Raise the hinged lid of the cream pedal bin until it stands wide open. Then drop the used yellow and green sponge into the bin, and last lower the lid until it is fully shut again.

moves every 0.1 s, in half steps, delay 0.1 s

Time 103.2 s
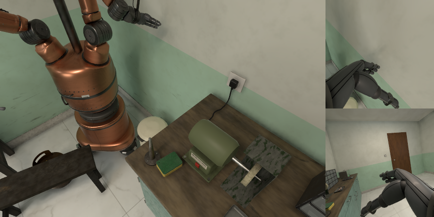C548 R355625356592538487498472404081t513490603i518589604m503590605r489590602e302572446 L495612490591540493510462408081t513510603i518411604m503411605r489410602e408546513

hold
R500504500 L500504500
R500514500e500514500 L500514500e500514500
R500528500e499530502 L500528500e498532501
R500542500e500542500 L499542502e500542500
R500550500e499546496 L499550502e505540497
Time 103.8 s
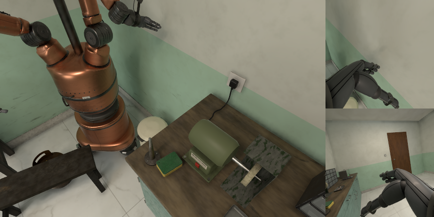C548 R355630356592538487498472404081t513490603i518589604m503590605r489590602e302576446 L495617490591540493510462408081t513510603i518411604m503411605r489410602e409549513

R500550500e499544496 L500550500e506540495
R500542500e500542500 L500542500e502540499
R499538502e499540502 L500538500e500540500
R499538502e499540502 L500538500e500540500
R500538500e500538500 L500538500e500540500
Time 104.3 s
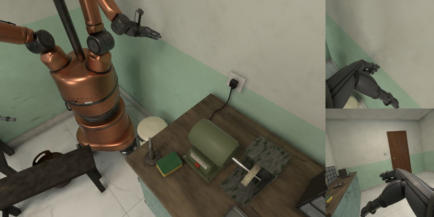C548 R355643356592538487498472404081t513490603i518589604m503590605r489590602e302588445 L495629490591540493510462408081t513510603i518411604m503411605r489410602e409560512

R500538500e500538500 L500540500e500540500
R500538500e500540500 L501540502e500540500
R500538500e500540500 L502538501e498540501
R500536500e501538502 L500536500e498542501
R500530500e501536504 L500530500e492544506
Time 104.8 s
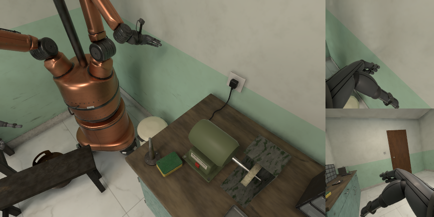C548 R355653356592538487498472404081t513490603i518589604m503590605r489590602e302599445 L495640490591540493510462408081t513510603i518411604m503411605r489410602e409571512

R499516502e501524504 L500516500e492532506
hold
hold
hold
hold
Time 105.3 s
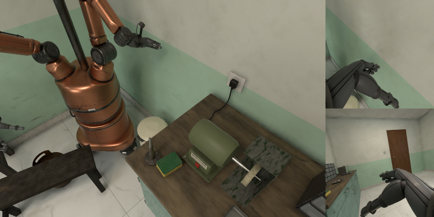C548 R354656356592538487498472404081t513490603i518589604m503590605r489590602e302604446 L495643490591540493510462408081t513510603i518411604m503411605r489410602e408577513

hold
L496522484495492503500
R502500501 L491546466493486504500
L490568449488480507500
L483586443483474508500
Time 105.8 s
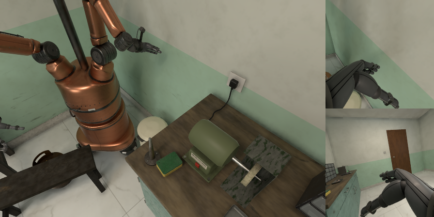C548 R355657356592538487497472404081t513490603i518589604m503590605r489590602e302604446 L494650486591542498517459411081t513510603i518411604m503411605r489410602e414576509

R500500500 L476596445484472506500
L475598449484472506500
L472600454482472503500
L470600458483474501500
L469600462483476501500
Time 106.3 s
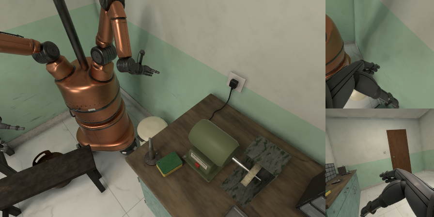C548 R355657356592538487497472404081t513490603i518589604m503590605r489590602e302604446 L487676472587546515541447426081t513510603i518411604m503411605r489410602e444581490

L467600463483476501500
L466602465484476499500
L466602467486476498500e570580431
L465602469487478496500e561586432
L465602471487478496500e549590433
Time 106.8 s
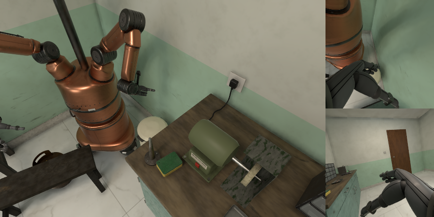C548 R355657356592538487497472404081t513490603i518589604m503590605r489590602e302604446 L478704463583548528555438444081t513510603i518411604m503411605r489410602e467599470

L465602471487480496500e535590435
L465602471487480496500e526594439
L462602472489480495500e517596440
L462600472490482493500e507598442
L462602472490482493500
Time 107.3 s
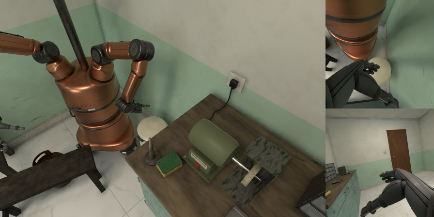C548 R355657356592538487497472404081t513490603i518589604m503590605r489590602e302604446 L468732456579547538560429463081t513510603i518411604m503411605r489410602e476625452

L464602473490482493500
L464602473492484493500
L462600472492486491500e476602460
Re500500500 L462600472493486490500e470600466
L463602470493486490500e465598471
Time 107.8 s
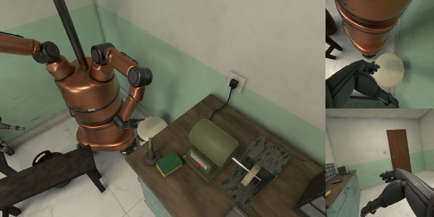C548 R355657356592538487497472404081t513490603i518589604m503590605r489590602e302604446 L458759448577544547558422477081t513510603i518411604m503411605r489410602e472652439

L463602470493488490500
L463600470493490490500
L463600470493490488500
L465596471493490488500
L472580475495492490500
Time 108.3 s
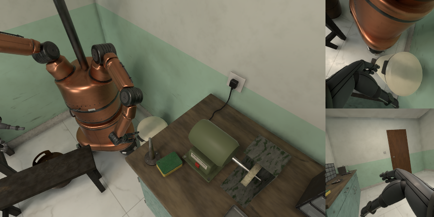C548 R355657356592538487497472404081t513490603i518589604m503590605r489590602e302604446 L448787440576538553551415488081t513510603i518411604m503411605r489410602e459680432

L479560479496496493500
L489532488
L497510497498500499500
hold
hold
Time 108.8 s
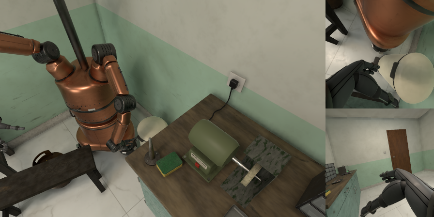C548 R355657356592538487498472404081t513490603i518589604m503590605r489590602e302604446 L444798437576535555547412492081t513510603i518411604m503411605r489410602e448693432

L508514509500502500500
L517534520500504500500
L527554531500506500500
L532562534500506500500
L534556539500506500500
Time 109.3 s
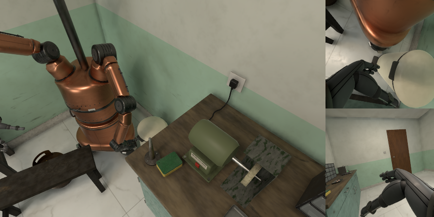C548 R355657356592538487498472404081t513490603i518589604m503590605r489590602e302604446 L448807441578535552547412490081t513510603i518411604m503411605r489410602e447698435

L536542540501506498500
L534522535502504499500
L530506527502502499500
L521492521503502497500
L515482515503500497500
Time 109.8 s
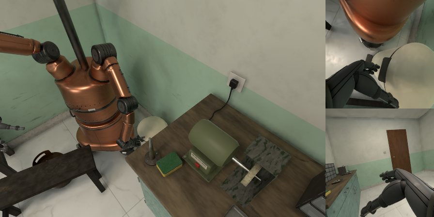C548 R355657356592538487498472404081t513490603i518589604m503590605r489590602e302604446 L457814450580533550545412487081t513510603i518411604m503411605r489410602e448706441

L507474506502500499500
L502468501502502499500
L502458501504504499500
L505448504506504500500
L508438507508510502500i501502501
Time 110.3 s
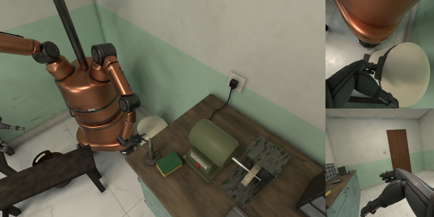C548 R355657356592538487498472404081t513490603i518589604m503590605r489590602e302604446 L459805452581531549544412483081t513510603i517410604m503411605r489410602e453699438

L512428510512516503500e531440486
L518418511517520507500
L521414514519522507500i501502501
L525414520519524507500i501502501
L532416526521524506500
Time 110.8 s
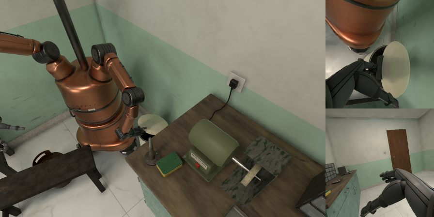C548 R355657356592538487498472404081t513490603i518589604m503590605r489590602e302604446 L463784454587530539544417465081t513510603i518410604m503411605r489410602e460682434

L537420531524524505500
L541426537526524505500
L546434542527522506500
L551440546528522504500
L556450552530522503500
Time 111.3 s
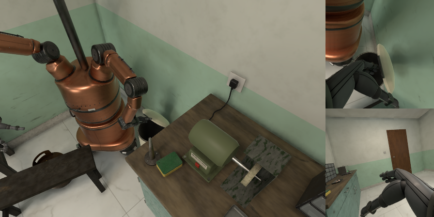C548 R355657356592538487498472404081t513490603i518589604m503590605r489590602e302604446 L474764464593528525538431438081t513510603i518411604m503411605r489410602e466665434

L559458557530520503500
L559466557528518504500e525488522
L557474556526518505500i500501500
L551484552522516504500
L543492546518512503500
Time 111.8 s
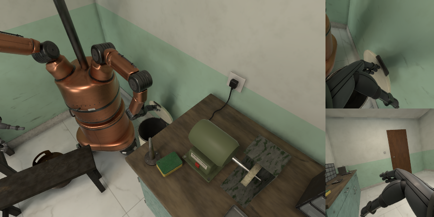C548 R355657356592538487498472404081t513490603i518589604m503590605r489590602e302603446 L490754478595527515527451417081t513510603i518412605m503411605r489410602e472660438

L537496538513510504500i500499500
L532498532512508503500
L526498526508506502500i500499500
L521500523504502499500i500499500
L516500517502500499500
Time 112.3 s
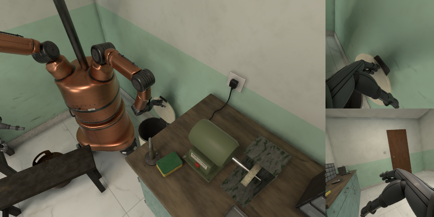C548 R355657356592538487498472404081t513490603i518589604m503590605r489590602e302603446 L499753487595528511522461410081t513510603i518411604m503411605r489410602e475661442

L511500512
hold
hold
hold
L489490488504508499500
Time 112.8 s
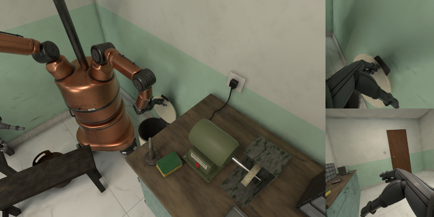C548 R355657356592538487498472404081t513490603i518589604m503590605r489590602e302603446 L501754489595528511521462410081t513510603i518412605m503411605r489410602e476662443

L477478472511516499500
L472464454517524499500
L474456440521528498500
L480452434521530498500
L485450431521532498500
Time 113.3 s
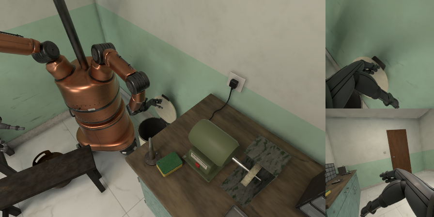C548 R355657356592538487497472404081t513490603i518589604m503590605r489590602e302603446 L495745478596526496503475403081t513510603i518412605m503411605r489410602e469660435

L489448430521532498500e462466472
L491448431523532498500
L493446431523532498500
L495444430521532500500
L497446432521532500500
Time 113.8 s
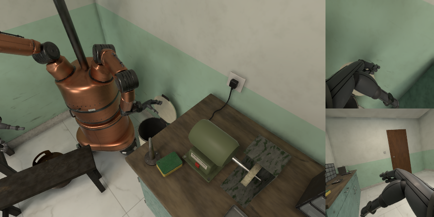C548 R355657356592538487497472404081t513490603i518589604m503590605r489590602e302604446 L492731458592529473473495404081t513510603i518412605m503411605r489410602e458650428

L499446433521532500500
L497444432521532500500
L497442432521532498500
L500442435523532498500
L500444435523532500500
